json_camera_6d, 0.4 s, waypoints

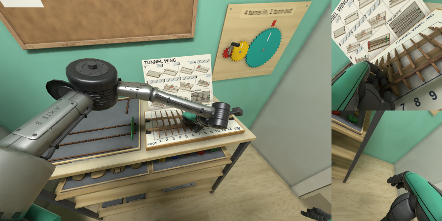R 502 415 363, 4 78 63, 26 -62 74, 96, tips 15 -12 123, 21 106 124, 4 106 125, -13 107 122, -28 104 102. L 125 76 526, -6 70 71, 29 70 -66, 4, tips 18 -32 106, 19 -58 107, 7 -45 64, -10 -43 58, -22 -42 52. Base. Head 15 30. Camera 1282, -4 -78 -63
{"right": {"position": [0.502, 0.415, 0.363], "rotation": [-0.964, -0.133, 0.231, 0.263, -0.616, 0.743], "gripper": 0.096, "thumb": [0.015, -0.012, 0.123], "index": [0.021, 0.106, 0.124], "middle": [0.004, 0.106, 0.125], "ring": [-0.013, 0.107, 0.122], "little": [-0.028, 0.104, 0.102]}, "left": {"position": [0.125, 0.076, 0.526], "rotation": [0.956, -0.164, 0.242, 0.286, 0.695, -0.660], "gripper": 0.004, "thumb": [0.018, -0.032, 0.106], "index": [0.019, -0.058, 0.107], "middle": [0.007, -0.045, 0.064], "ring": [-0.010, -0.043, 0.058], "little": [-0.022, -0.042, 0.052]}, "base": [0.000, 0.000, 0.000], "head": [0.270, 0.531]}

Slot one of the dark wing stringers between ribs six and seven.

{"right": {"position": [0.502, 0.415, 0.363], "rotation": [-0.964, -0.133, 0.232, 0.263, -0.615, 0.743], "gripper": 0.096, "thumb": [0.015, -0.012, 0.123], "index": [0.021, 0.106, 0.124], "middle": [0.004, 0.106, 0.125], "ring": [-0.013, 0.107, 0.122], "little": [-0.028, 0.104, 0.102]}, "left": {"position": [0.125, 0.075, 0.525], "rotation": [0.956, -0.163, 0.243, 0.287, 0.694, -0.661], "gripper": 0.005, "thumb": [0.018, -0.033, 0.106], "index": [0.019, -0.061, 0.109], "middle": [0.007, -0.045, 0.064], "ring": [-0.010, -0.043, 0.058], "little": [-0.021, -0.041, 0.052]}, "base": [0.000, 0.000, 0.000], "head": [0.269, 0.531]}
